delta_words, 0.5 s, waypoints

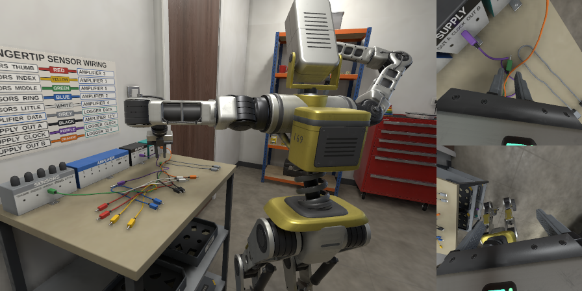R 419 36 987, 0 100 0, 98 0 19, 110. L -261 329 983, -7 95 30, 97 0 24, 24. Base. Camera 388, 1 27 96, 100 -4 0

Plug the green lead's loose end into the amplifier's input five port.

R right 0 L left 5 down 15 away 15 cw 2 close 7 B500500500
